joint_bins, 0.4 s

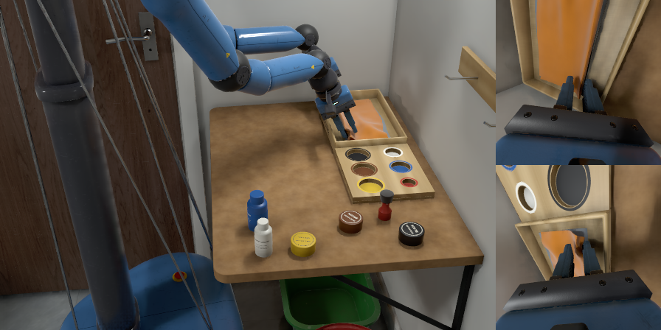R joints -32 26 55 -18 -63 -43, 598 32 42, 42 -7 -91, -89 15 -42, 21. L joints 3 17 69 6 -62 76, 628 225 42, 41 -7 -91, -90 14 -42, 21. Torso joints 738. Base. Camera 32 -1314 862, 17 82 -54, 97 -22 -4

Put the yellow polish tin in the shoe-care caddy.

125 113 175 129 96 126 58 129 116 169 127 99 130 66 128 128 128 128
